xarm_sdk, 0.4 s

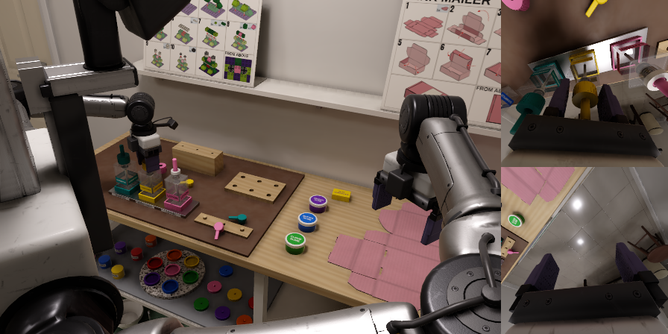R 560 -187 326, 0 0 -100, 0 -100 0, 94. L 326 520 139, 0 0 -100, 13 -99 0, 47. Base. Camera 70 -513 728, 44 74 -51, 87 -50 1
right.set_servo_cartesian([560.3, -187.2, 326.1, 180.0, 0.0, 0.0])
right.set_gripper_position(850)
left.set_servo_cartesian([325.9, 519.6, 138.9, 180.0, 0.1, 7.3])
left.set_gripper_position(425)
base.move(0.0, 0.0, 0.0)

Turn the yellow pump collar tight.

right.set_servo_cartesian([560.4, -187.2, 326.6, 180.0, 0.0, 0.0])
left.set_servo_cartesian([325.7, 519.3, 138.9, 180.1, 0.0, 62.1])
base.move(0.0, 0.1, 0.0)
